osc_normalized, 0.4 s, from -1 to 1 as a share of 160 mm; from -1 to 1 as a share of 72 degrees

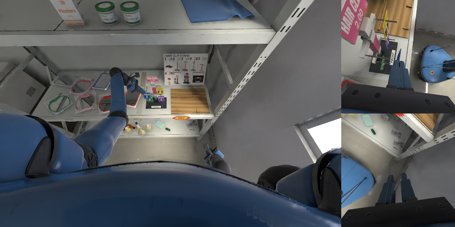R 262 -228 948, 52 -4 -85, 65 -62 43, 18. L 628 273 1028, 7 -57 -82, -99 -13 0, 1. Base. Camera 95 7 1709, 48 5 -88, 11 -99 0

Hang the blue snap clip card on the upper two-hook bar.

[0.000, 0.000, 0.000, 0.000, 0.000, 0.000, 0.62, 0.050, 0.020, 0.008, 0.000, 0.000, 0.000, 1.00, 0.000, 0.000, 0.000]
